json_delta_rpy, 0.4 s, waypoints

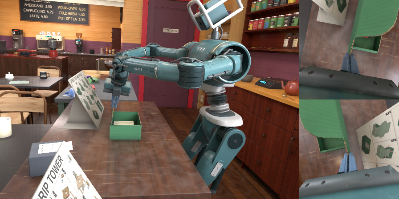R 516 -176 188, 15 35 -92, 99 -5 14, 2. L 531 129 189, 12 -38 -92, -99 5 -15, 2. Base. Camera 551 1128 462, -17 -96 -24, -98 16 6

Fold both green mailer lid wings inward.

{"right": {"position": {"x": -15.2, "y": 3.9, "z": -2.5}, "rotation": {"roll": 2.9, "pitch": -0.1, "yaw": -19.1}, "grip": 0.00}, "left": {"position": {"x": -15.7, "y": -3.0, "z": -2.6}, "rotation": {"roll": -2.9, "pitch": -0.1, "yaw": 18.6}, "grip": 0.00}}
